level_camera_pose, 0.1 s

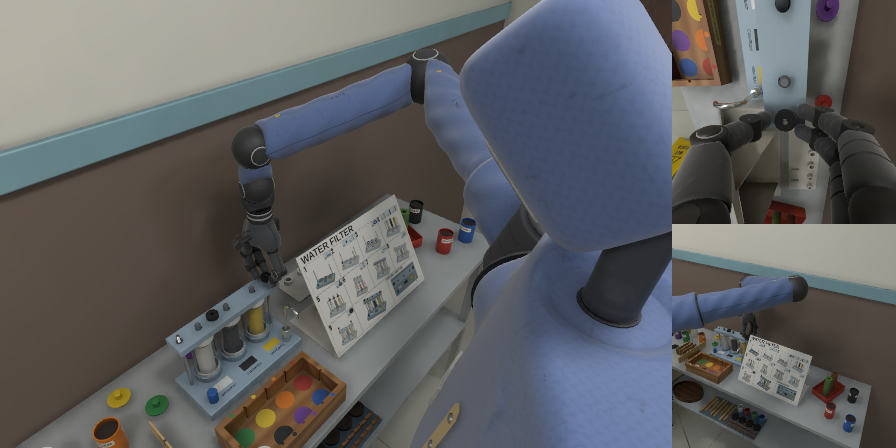R -167 761 833, 0 100 0, -70 0 71, 30, tips 0 -27 177, 15 25 178, -15 26 178. Base. Camera 1822, 1 58 81, 100 -2 0
R458690458500600500430500571030t500500500i500500500m500500500 B500500500

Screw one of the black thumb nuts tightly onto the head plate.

R459690458500600500409500541031
